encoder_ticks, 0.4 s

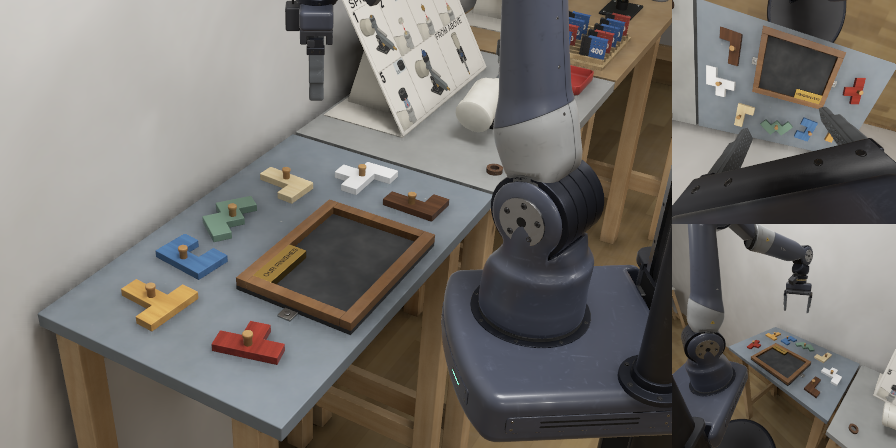R joints 47 18 81 0 81 -44, 340 -302 312, 0 0 -100, 6 100 0, 99. Torso joints 550. Base. Camera 409 981 887, -7 -83 -55, -100 7 1
2584,2255,2972,2047,2965,1551,99,550,0,0,2048

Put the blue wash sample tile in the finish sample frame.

2519,2329,2958,2047,2908,1821,41,550,0,0,2048
